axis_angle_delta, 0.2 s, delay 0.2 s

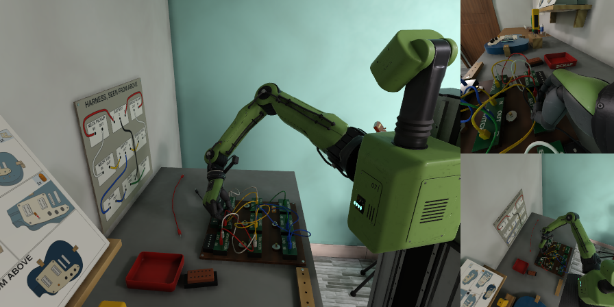R 393 -310 837, -38 41 -83, 74 68 0, 0, tips 17 36 106, 19 56 109, 6 43 66, -10 41 57. Base. Camera 546 500 1412, -19 -91 -38, -98 21 -2

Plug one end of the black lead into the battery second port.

position: 0.2 0.1 -0.2; rotation: -0.04 -0.07 -1.00 1.8; thumb: 0.3 1.9 -1.2; index: 0.4 -2.0 -1.5; middle: 0.0 0.1 -0.3; ring: 0.0 0.1 -0.2
base: 0.0 0.0 0.0
